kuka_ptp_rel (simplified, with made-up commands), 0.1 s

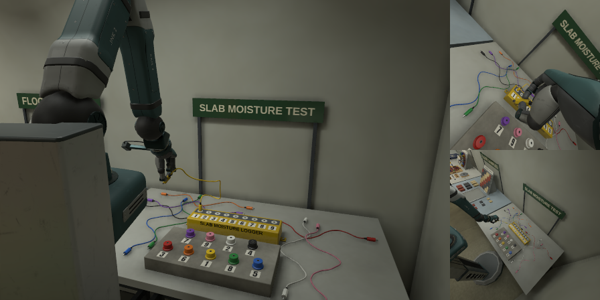R joints 8 26 143 -30 0, 466 -45 260, 5 -1 -100, 99 -14 6, 2, tips 18 33 108, 19 56 110, 7 45 63. Torso joints 881. Base. Camera -420 -315 597, 96 9 -25, 9 -100 0

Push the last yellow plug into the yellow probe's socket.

PTP_REL {A1 2.82, A2 1.12, A3 -0.02, A4 0.55, A5 -6.36}
GRIP(0.0)
